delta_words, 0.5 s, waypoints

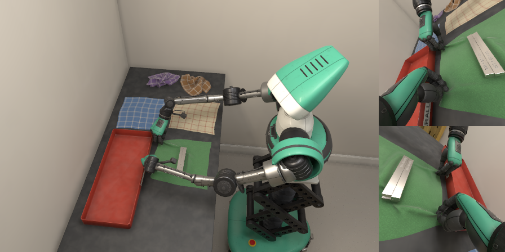R -153 1359 1141, -2 100 0, -53 -1 -85, 0, tips 17 46 122, 24 57 125, 3 51 123, -10 43 56, -22 42 51. L -179 1361 950, -2 100 0, 22 0 -98, 0, tips 18 -61 116, 25 -49 123, 5 -43 119, -10 -43 56, -22 -42 51. Base. Camera 2229, 0 74 68, 100 0 0

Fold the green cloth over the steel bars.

R right 2 up 15 away 1 tipleft 2 open 1t502524487i496484493m502490494r500500500l500500500 L right 3 up 16 away 1 tipleft 2t501490493i496510496m500502499r500500500l500500500 B500500500
